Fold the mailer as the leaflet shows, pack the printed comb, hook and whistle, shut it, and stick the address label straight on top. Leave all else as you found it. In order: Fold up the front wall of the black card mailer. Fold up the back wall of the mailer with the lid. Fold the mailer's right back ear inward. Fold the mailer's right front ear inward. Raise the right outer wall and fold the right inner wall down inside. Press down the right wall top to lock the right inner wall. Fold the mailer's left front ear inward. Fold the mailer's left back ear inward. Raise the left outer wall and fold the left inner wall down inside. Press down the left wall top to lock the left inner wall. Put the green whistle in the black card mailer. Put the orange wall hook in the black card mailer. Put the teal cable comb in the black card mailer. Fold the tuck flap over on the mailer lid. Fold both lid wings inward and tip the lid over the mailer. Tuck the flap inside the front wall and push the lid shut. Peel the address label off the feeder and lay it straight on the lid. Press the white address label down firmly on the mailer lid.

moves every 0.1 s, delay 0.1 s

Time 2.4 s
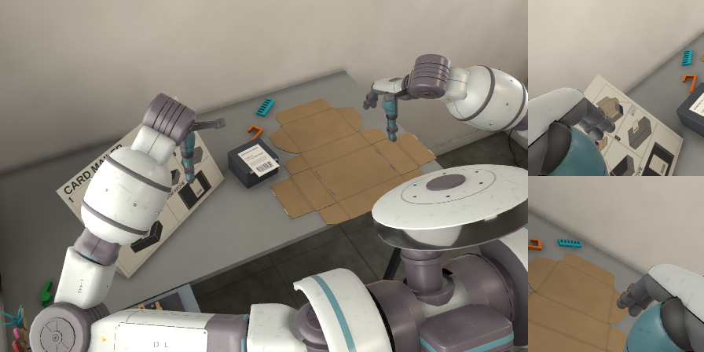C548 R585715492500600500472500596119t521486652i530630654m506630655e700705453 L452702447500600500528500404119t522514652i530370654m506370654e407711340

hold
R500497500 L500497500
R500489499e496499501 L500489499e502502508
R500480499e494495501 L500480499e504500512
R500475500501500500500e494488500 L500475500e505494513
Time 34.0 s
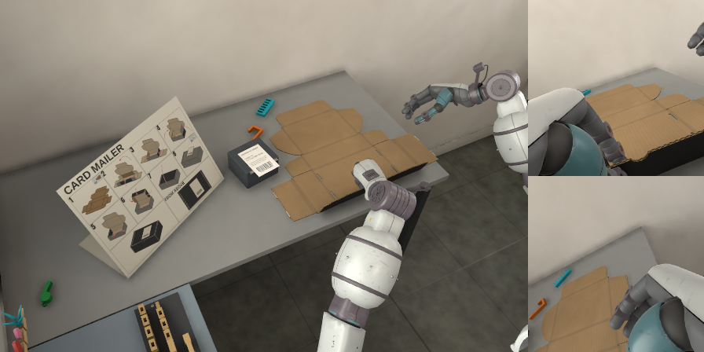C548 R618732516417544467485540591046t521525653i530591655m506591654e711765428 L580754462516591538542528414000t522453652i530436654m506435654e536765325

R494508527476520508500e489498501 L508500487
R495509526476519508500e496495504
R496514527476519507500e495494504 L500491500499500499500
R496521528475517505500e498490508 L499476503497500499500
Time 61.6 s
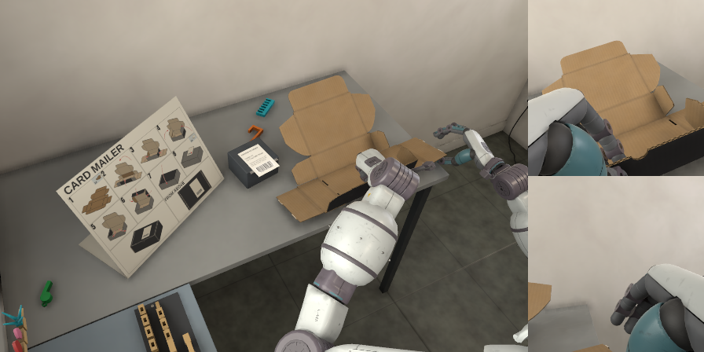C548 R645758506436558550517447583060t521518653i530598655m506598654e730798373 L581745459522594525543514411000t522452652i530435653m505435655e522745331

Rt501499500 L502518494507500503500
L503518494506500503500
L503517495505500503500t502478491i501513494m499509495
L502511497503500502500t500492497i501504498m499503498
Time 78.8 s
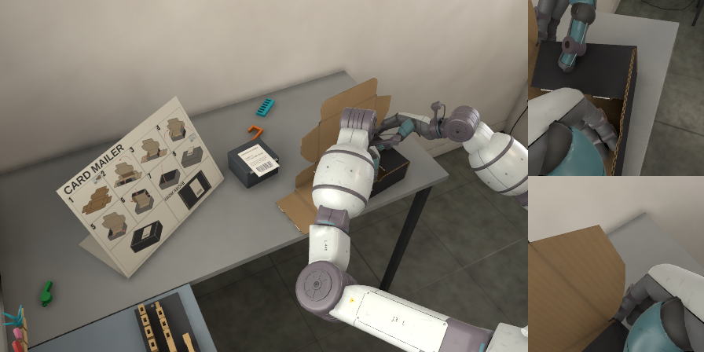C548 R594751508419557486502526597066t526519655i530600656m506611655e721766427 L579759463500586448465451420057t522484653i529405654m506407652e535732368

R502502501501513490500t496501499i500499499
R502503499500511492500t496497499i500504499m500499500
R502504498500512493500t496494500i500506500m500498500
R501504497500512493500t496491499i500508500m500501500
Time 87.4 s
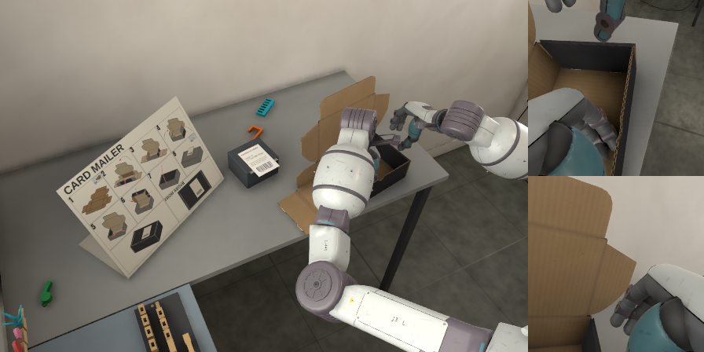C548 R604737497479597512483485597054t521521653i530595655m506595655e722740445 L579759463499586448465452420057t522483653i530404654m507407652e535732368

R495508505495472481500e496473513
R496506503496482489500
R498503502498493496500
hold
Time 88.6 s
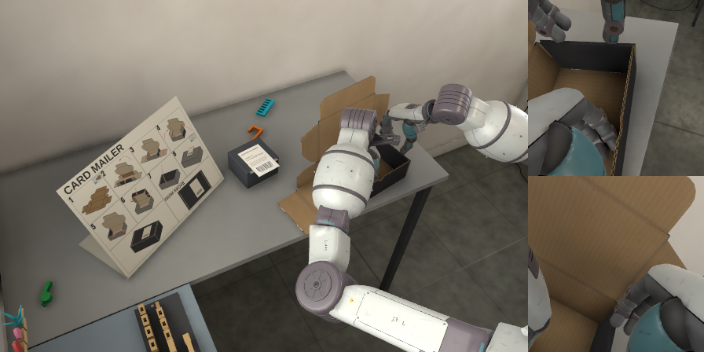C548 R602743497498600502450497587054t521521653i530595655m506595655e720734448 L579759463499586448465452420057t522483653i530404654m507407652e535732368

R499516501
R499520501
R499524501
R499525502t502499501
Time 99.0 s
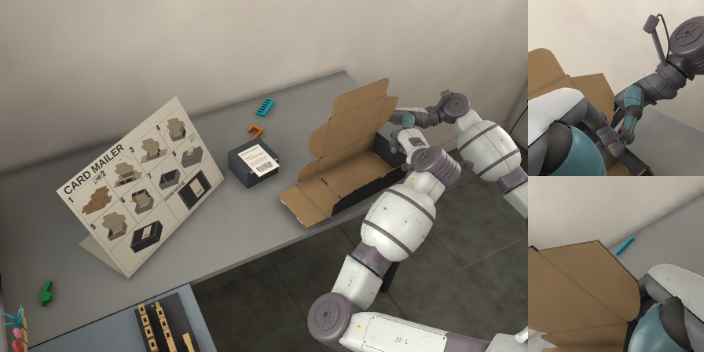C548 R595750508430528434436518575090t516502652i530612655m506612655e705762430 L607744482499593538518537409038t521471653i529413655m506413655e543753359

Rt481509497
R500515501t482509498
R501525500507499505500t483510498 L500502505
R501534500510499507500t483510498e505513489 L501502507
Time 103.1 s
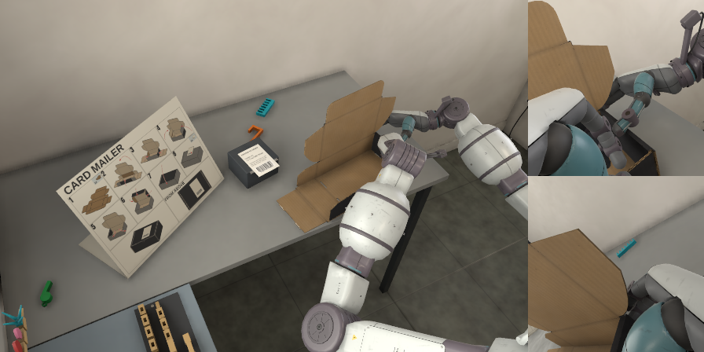C548 R595753507430529435435512575089t535503653i530612655m506612655e707763429 L601748478534593515522508403006t528455650i530435649m506423652e539753353

L492520506493490478500t496487496i500501500m500502500
L496524507496485480500t495490497i500499501m500500501
L501526509499483481500t494495499i500495503m500497502
L506525511500484483500t495501501i500491504m500495502
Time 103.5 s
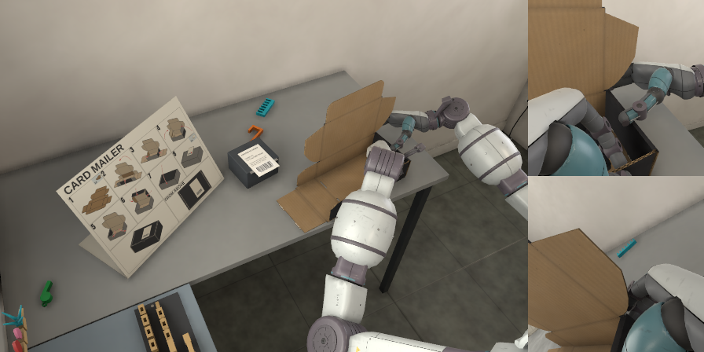C548 R595753508430529435435512575090t535502653i530612655m506612655e707763429 L601754479558580518539493408009t526458651i530434651m506424652e544762348

L509524513501487486500t495506502i500487504m500497502
L510517512501492491500t496505502
L508509509
Rt460503496 L506503508
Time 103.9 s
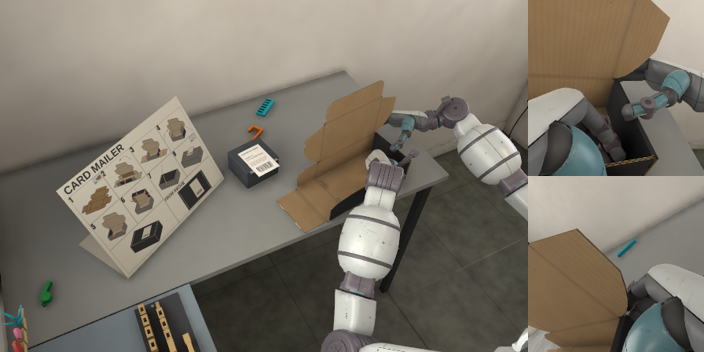C548 R595753508430529435435513575091t535501653i530612655m506612655e707763429 L605759482566571526548487413024t520465654i530422654m506421654e551770346

L506504507t500499500
Rt460504496 Lt501498499
hold
Rt460505496 Lt502497499i501498501
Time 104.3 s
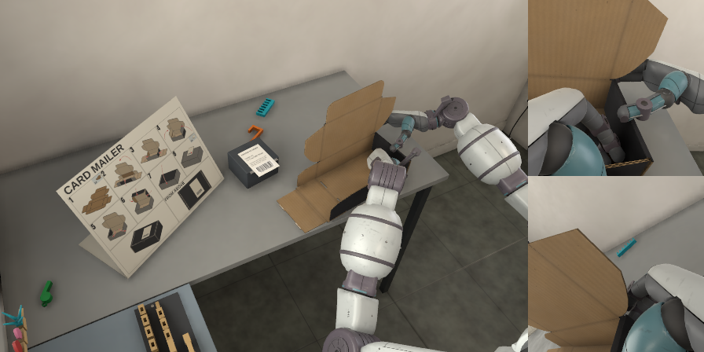C548 R595753508430529435435513575091t535501653i530612655m506612655e707762429 L606759483565571527549487414023t520465653i529423654m506421654e552770346

hold
Lt502496500i501497501
Rt460505496 Li502497501
hold
R500524499507500504500 Lt501496499i502497501
R500526500508500505500 Lt501496499i501496501
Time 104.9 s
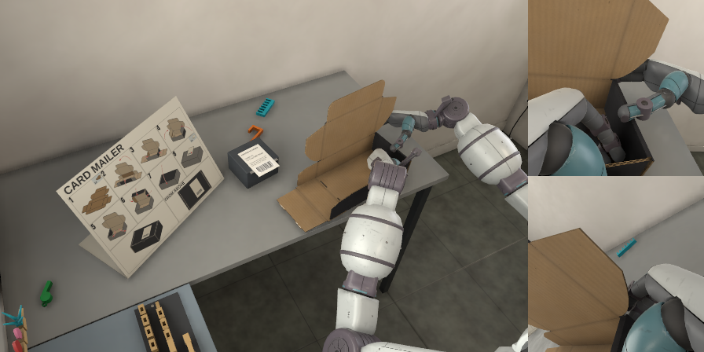C548 R595753508430529435435512575091t535501653i530612655m506612655e707763429 L606759483565571527549488414022t521464654i530422654m506421654e552770346

R500527500509500505500t460505496
R500528500509500505500 Lt501496499
R500529500509500505500t459506496
R500530500509500505500
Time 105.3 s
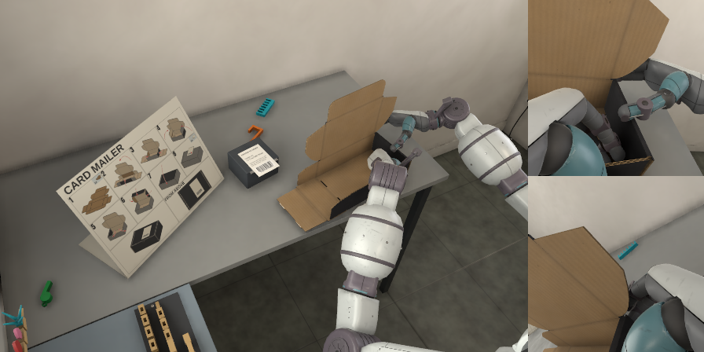C548 R596754508429531436435508576091t540501653i530612655m506612655e707763429 L606759483565571527549488414022t522463653i530421654m506421654e552770346

R500530500510500505500t458506497 Li502497501
R500530500510501505500t452507496
R499530500t458505498 L503504506t500496499
Rt450506496
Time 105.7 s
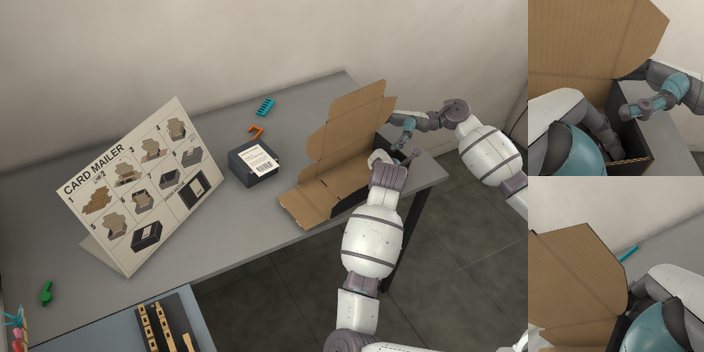C548 R596754509429532438436505576090t544502652i530612655m506612655e707764428 L606759483565571527549488414022t522463653i530421654m506421654e552770346

hold
hold
Rt449507497 L494497502500506505500t500500499i501492501m500496500
L486489499500512511500t500502499i501491501
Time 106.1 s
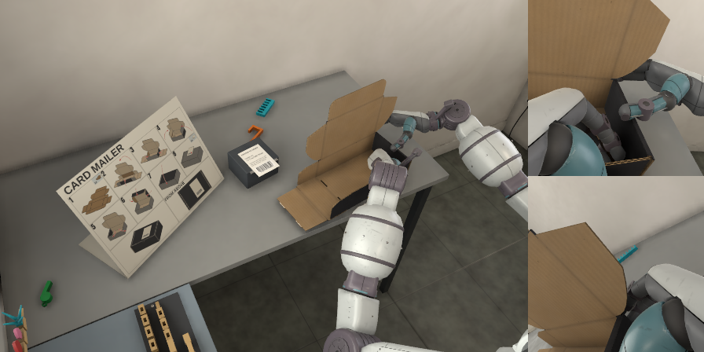C548 R596755509429532438436505576091t545501652i530612655m506612655e707764428 L606759482565572527549488414022t522463653i530421655m506421654e550769347

L483484499499516515500t500503500
Rt449507497 L486485499498517518500t500501500i499501499
L491485500500516520500t500504500i499500499m500496500
Rt449508497 L496487502502513521500t500505500e483472512
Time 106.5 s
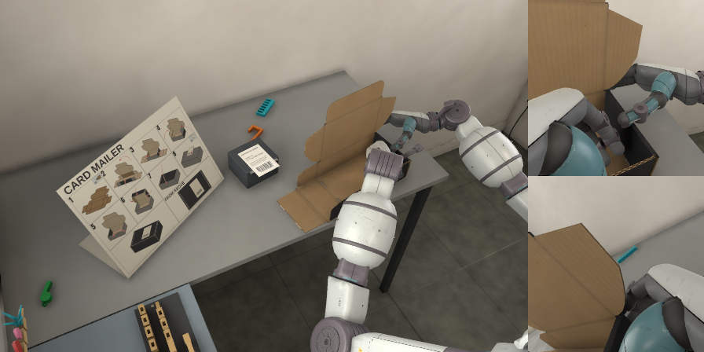C548 R596755509428532438436505577091t546501652i530612655m506612655e707764428 L600752480550585514531498405031t522467653i531414655m506417654e541757352

L501490504506507522500t499505500
Rt450508497 L507493506511501522500t500502500
L511496506513499522500
L512496508513498521500
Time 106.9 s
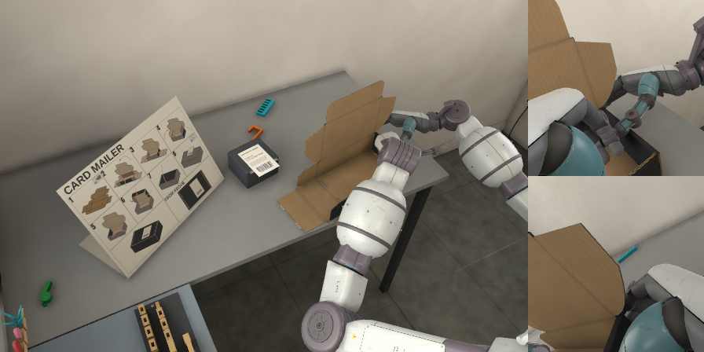C548 R596755508428532438436505577091t546501652i530612655m506612655e707764428 L601747480522595523521518404038t521472653i530413654m506413654e539752355

L516497512510498517500
L519500514507499512500
L512507512504500507500
L503514507
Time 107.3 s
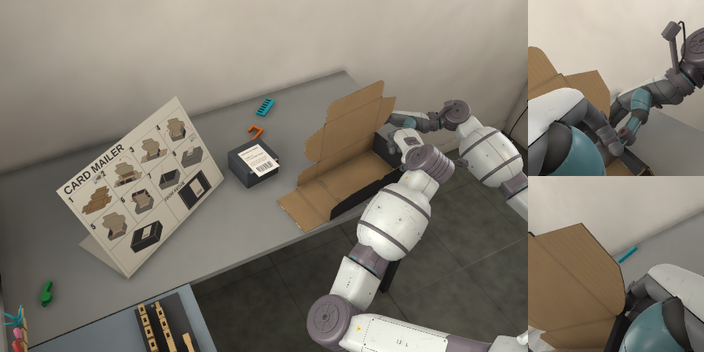C548 R596755508428532438436505577091t546501652i530612655m506612655e707764428 L607745484500593537517537408038t521472653i530413654m506413654e543753359

L498516504t500499500e499503496
L497517504
L497517505t499498500m500497501
L497519505
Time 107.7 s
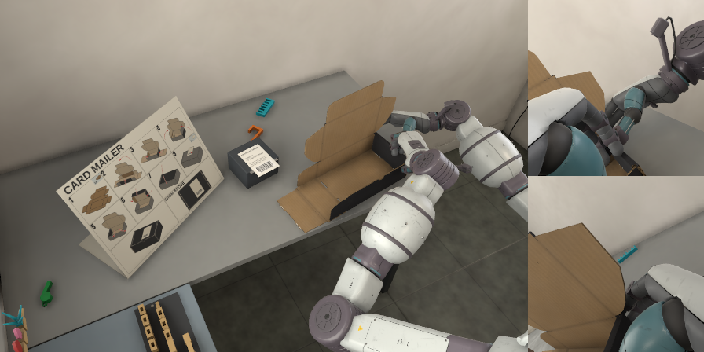C548 R596755508428532438436505577089t545503652i530612655m506612655e707764428 L608747484499592539516539409037t522471653i530412654m506416653e543755357

L497523506m500496501
R498529501507499504500t450505497 L496526506t500499501m500496502
Rt450504497 L496530507t500500501i499504501
L496532508
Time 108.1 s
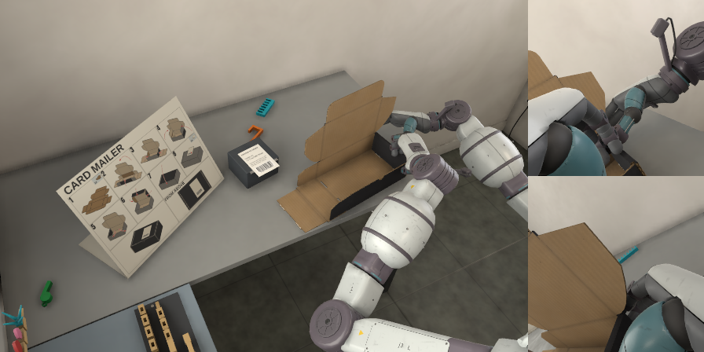C548 R596754508428532438436504576087t545505652i530612655m506612655e707764428 L608748483499591542516542411039t521470654i530409654m506413654e543756355

Rt450502496 L496533508t500501500i499506501m499497501
Rt450500496 L495532509i500508500
Li500510499
Rt450499496 Li500511499m500501499
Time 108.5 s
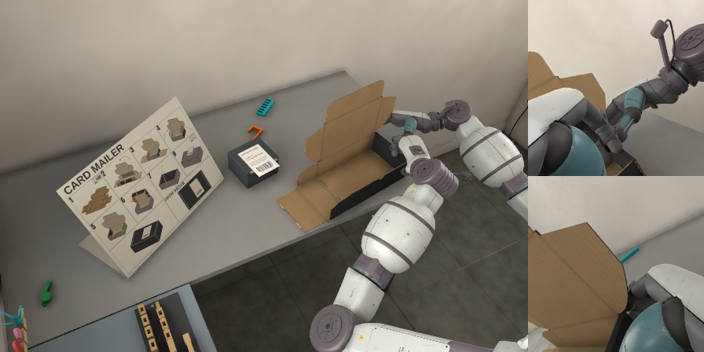C548 R596754508428532438435503576086t545506652i530612655m506612655e707764428 L608749483499589545516544412041t521471654i530407655m505411656e543757354

Rt450498496 Li500512499
Rt449497496 Li500513499m501501499
Li500514499
R497528501503500502500t449496496 L495527509i500515498m500501500
R498525501499500501500t449496495 L496523509i500515498
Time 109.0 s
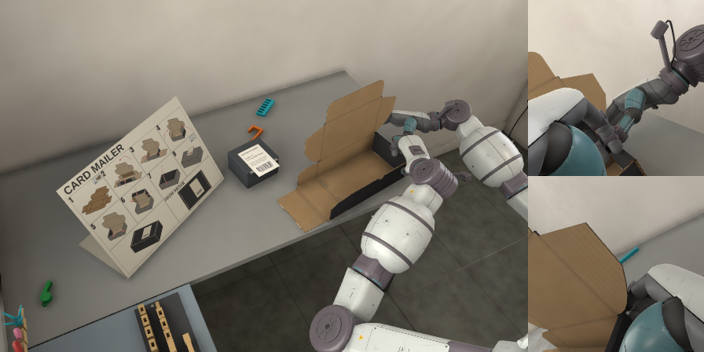C548 R596754508429532437436505576088t544504653i530612655m506612655e707764428 L608748483499589545516544412040t521471654i530409655m506413654e543757354

R498522502497500501500 L496519509i500516497
R499520502497500501500t456496496 L497516508i499516498
R501517501497500501500t458497495 L497513506e500493508
R502515502496500500500t461499495 L497509505t500499499i499514498m500497501e499492508
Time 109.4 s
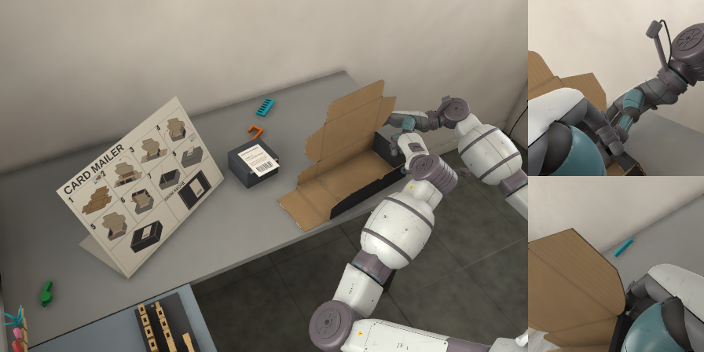C548 R596754508429526434436517575091t534501653i530612655m506612655e707763429 L608748484499591542516542410037t521472654i530413655m506416654e543756356

R502512502494500500500t462500495 L497506505m500496501
R502510503493501500500t463501495 L497503504t500498499i499513497m500496501
R503508503493501500500t465503494 L498500503496499500500i498511497m500496501
R502507502492501499500t469505494 L499497502i499507497m500497501
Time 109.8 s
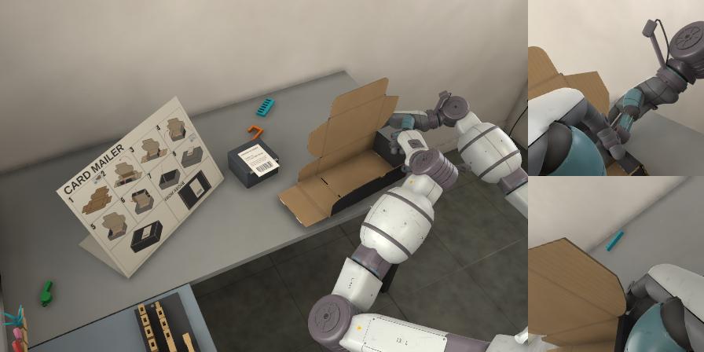C548 R596752509429519433439530573093t519499652i530612655m506612655e707761430 L608747484499592539517538409034t523473653i529424653m506412655e543754359

R501506502491501499500t474506495 L499497502t499497500i500494501m500499500
R501505501492501499500t480508496 Lt498497500i501489502m500501500
R500503501496501501500t500504501 Li501489502
R500504500499500501500t515505504i500497500m500498500
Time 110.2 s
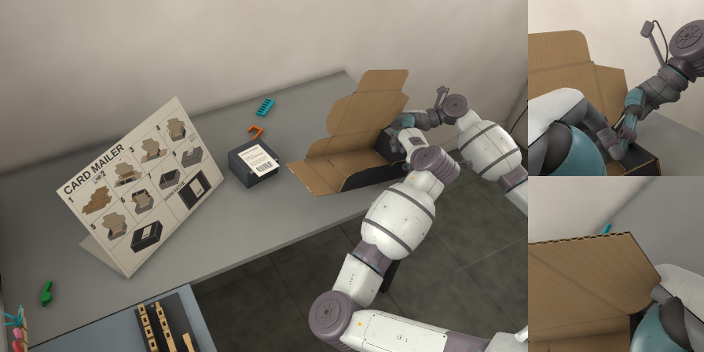C548 R596752509428512432441541570090t502503650i530612655m506614655e707761431 L608746485499593537517537409037t522472653i530416654m506412655e543753360

Rt518507504i500495500m500496500 Lt498497499
R500503500501500501500t514506503
Rm500495500
Rt501501500i500501500
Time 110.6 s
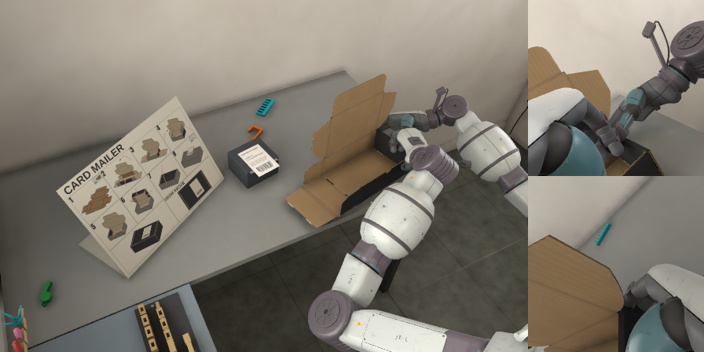C548 R596753509428512432441540570083t522507654i530608655m506614655e707761431 L607746485499593537517537409038t521471653i530413654m506412655e543753360

R499501499t499499500 L500500498
R498501498m500496500 L499499496
R497501498t499499500i500501500 L499498495
R497501498i500501500 L499498495t499498500
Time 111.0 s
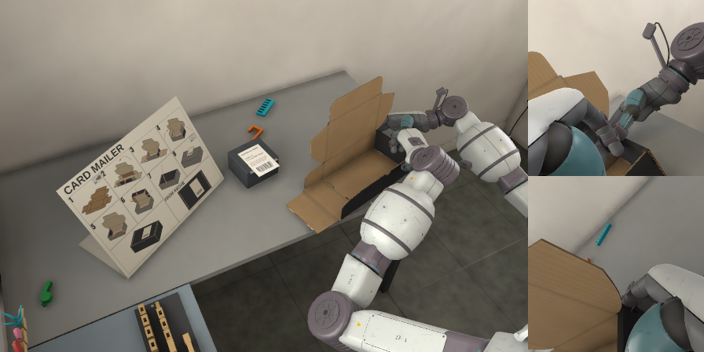C548 R595753509428512432441540570085t522506654i530609655m506612655e707761430 L607745483499593537517537409037t521470653i530413654m506412655e543753359

R497501497t499499500 L500499495
R497500498i500501500 L500499496
R498498499
R501497500t500499500i500503500m500502500 L500500499t500500501
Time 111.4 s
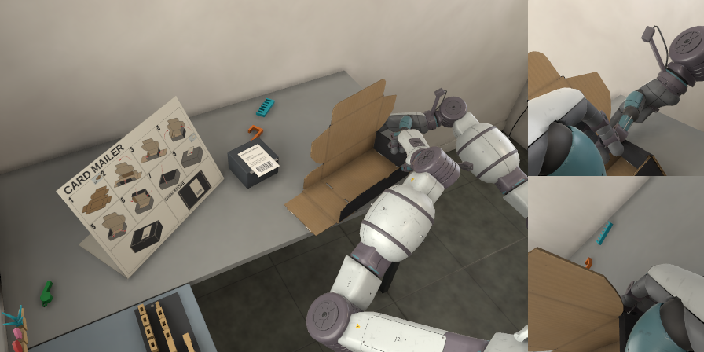C548 R594752508428512432441540570085t521505654i530610655m506610655e706761430 L607744482499593537517537409036t520469653i530413654m506412655e542753358

R502496501 Lt501502500
R503496502 Lt501502500
R504497502
R505499503
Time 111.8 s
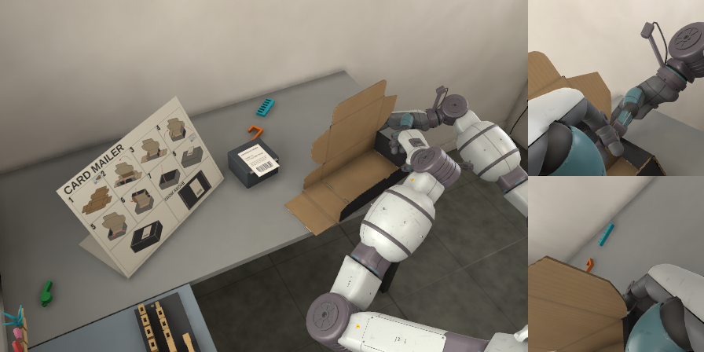C548 R595751509428512432441540570088t521504654i530612655m506612655e707761431 L607744482499593537517537409037t521471653i530413654m506412655e542753358

R506499504
R506499504
hold
R501501501
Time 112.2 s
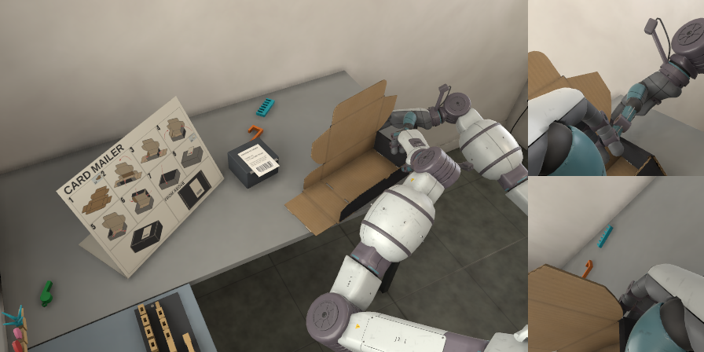C548 R597750510428512432441540570088t521504654i530612655m506612655e708760431 L607744482499593537517537409038t521471653i530413654m506412655e542753358

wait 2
R500500500
hold
L501500499
R501500499 L501499498
R501499499 L501498498
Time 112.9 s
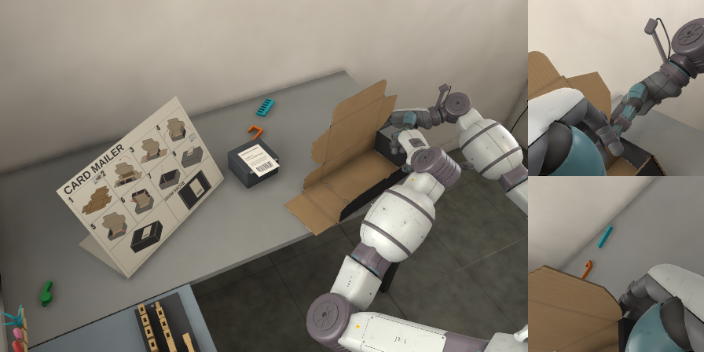C548 R598750510428512432441540570088t521504654i530612655m506612655e708760431 L607744481499593537517537409038t521471653i530413654m506412655e542753358

hold
hold
hold
R499500508499497498500 L498498498499494497500t500497500i500502500m500504500
R498499514499495497500 L495495494498488494500i500501500m500502500
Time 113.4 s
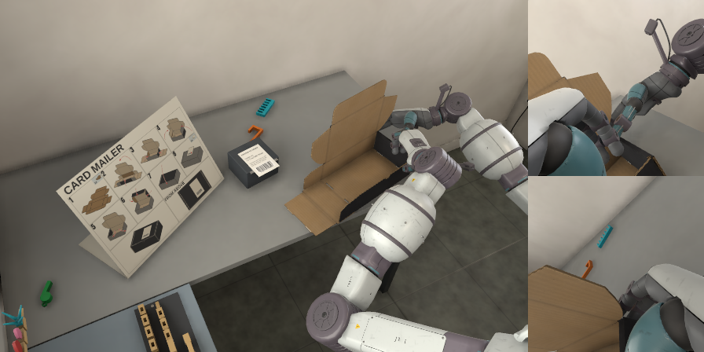C548 R598750510428512431441540569088t521504654i530612655m506613655e707759433 L607744481499593537518537409038t521471653i530413654m506413655e543753359

R498498512499496498500 L489497489496487491500t501488498i500507499m500504499e503503499
L481501484495489490500t500499500i500502500e496502491
L476502482495491490500t500496499i500503499m500503499e493503486
L476502481495491490500t501490498i499506499m500505499e493505485
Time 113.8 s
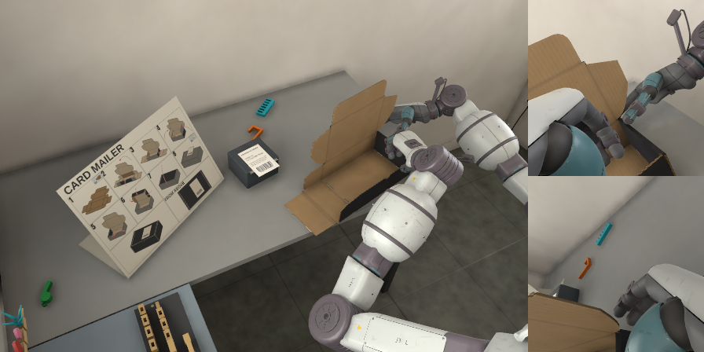C548 R597750514432512428438543566088t521504654i530612655m506613655e704753436 L601743476506595532538527412027t522464652i530418654m506417654e542755355

L476502481495491490500t500501500i499500500m500499500e493504485
L476502482495491490500t500506501i500497501m500498501e494504485
L477502482495491490500e494503485
L479502482495491491500
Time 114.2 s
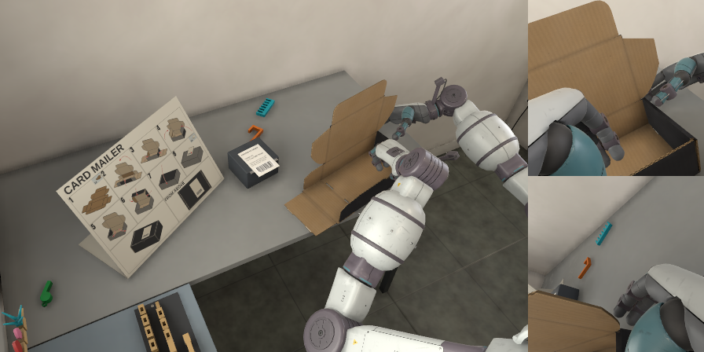C548 R597750514432513428438543566088t521504654i530612655m506613655e704754436 L593744469515595527551516415025t522463652i529419654m506417654e540757350

L486501489497494494500
hold
hold
hold
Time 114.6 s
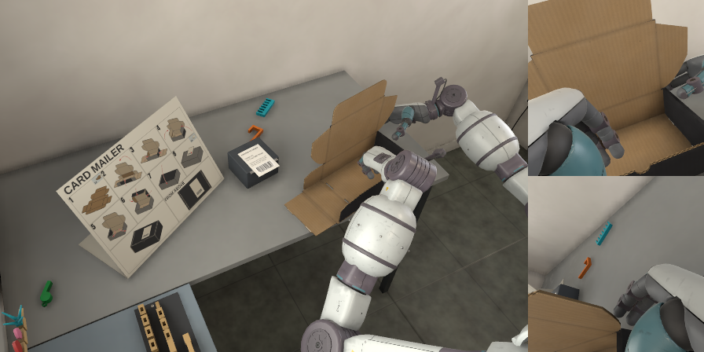C548 R597750513432513428438543566088t521504654i530612655m506613655e704754436 L587744464522595524559507419030t522467653i530417654m506417655e538758346

R506499503501507497500 L500509500t500499500i500501500m500502500
R511497505501514494500 L499518500t500496500i500504500m500504500
R515497506501517493500 L500522499t500493499i500504499m500502499
R514495505502517493500t500498500i500499500m500498500 L501519499t500500501i500500501m500501500
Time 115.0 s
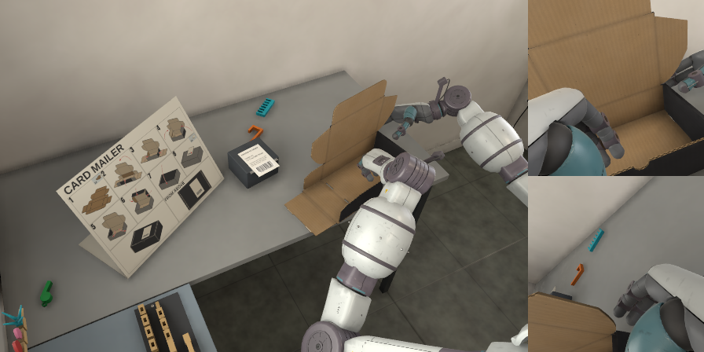C548 R600749515424517438450546574088t521504654i530612655m506613655e712759433 L587749464522595524559507419026t522465653i530419654m506419655e539760343

R514490497503518487500i500501500m500500499 L500512500t500499500i500502500m500504500
R513485489504518482500t500504500i500497500m500498500 Lt500498501i500503501
R509485488504513484500t500498499i500499500 Lt500496500i500506500m500505500
R504491492504508490500t500501499i500496500m500495500 L500500499t500496500i500505500m500505500
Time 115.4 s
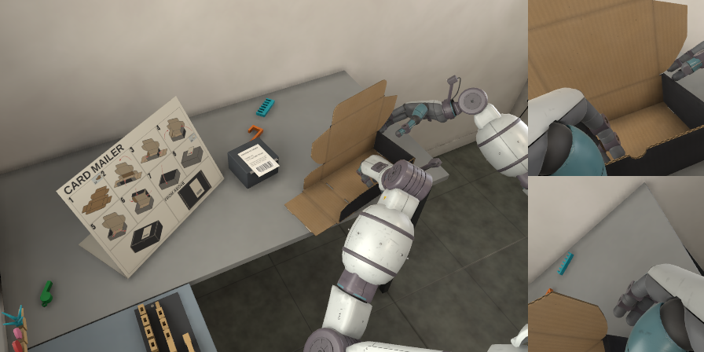C548 R606745515416536460481549585086t521505654i530611655m506611654e724760432 L587753464522595524559507419020t522462653i530422655m506423654e539762342

R501494496504505493500t500502500i500496500m500495500 Lt500495500i500506500m500505500
R501496498504504494500t500505500i500496500m500495500 Li500506500m500505500
R501494497504504494500t500505500i500496500m500495500e506494505 Lt499496500i500506500m500505500
R501494496504504494500t500505500i500495500m500495500 Lt499496500i500506500m500505500
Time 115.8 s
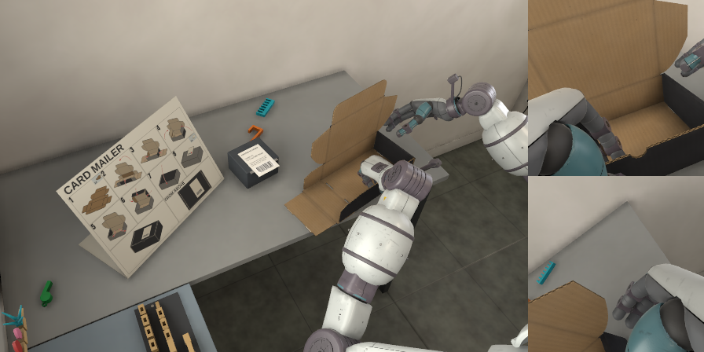C548 R606743513417547469493545589079t521507653i530607655m506606655e726758433 L587753464522595524559507419008t522457653i530429655m506429655e539762342

R501494496505504494500t500504500m500496500 Lt500495500i500506500m500505500
R500495497505504494500t500504500i500495500m500496500 Lt500495500i500501499m500504500
R500494497505504494500t500504500i500495500m500496500 Lt500499500i500503499m500501500
R501494496505504494500t500504500i500495500m500495500 Lt501487495i499510496m500504498
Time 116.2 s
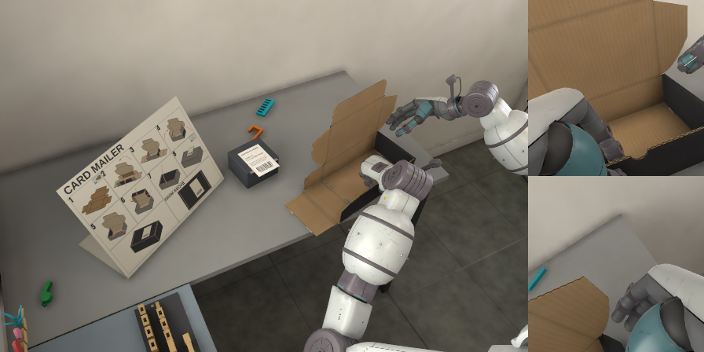C548 R607741512420556478503539592068t521512653i530601655m506600655e727757434 L587753464521595524559507419000t521454654i530433655m506434655e539762342

R501495496505503494500t500504500i500495500m500496500 Lt503475490i499518493m501507496
R500495495506502493500t500504500i500496500m500497500 Lt504468486i499522490m501510494
R500494493510500489500t500504500
R500492489514498485500t500504500 Li499522490m500510495
